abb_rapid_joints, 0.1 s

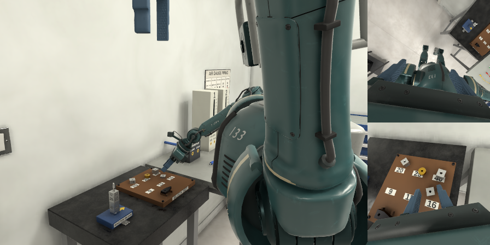R joints 42 103 -77 102 -82 15 -7, 400 -553 923, 64 2 -76, 4 -100 0, 40. L joints 170 22 -115 79 -21 116 -124, 264 116 1442, 0 0 -100, 0 -100 0, 110. Torso joints 441. Base. Camera 153 531 1389, 14 -96 -22, -99 -15 1
T_ROB_R: MoveAbsJ [42.0,102.6,-77.1,102.0,-82.0,14.6,-6.8], vmax, fine, tool0;
T_ROB_R: g_MoveTo 40.4;
T_ROB_L: MoveAbsJ [169.5,22.4,-115.1,78.8,-21.0,115.5,-123.8], vmax, fine, tool0;
T_ROB_L: g_MoveTo 110.0;
Set_torso [440.6];
Set_base [0.0,0.0,0.0];

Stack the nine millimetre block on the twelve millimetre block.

T_ROB_R: MoveAbsJ [40.3,99.7,-77.0,99.9,-86.0,13.5,-3.0], vmax, fine, tool0;
Set_base [-0.1,0.0,0.0];
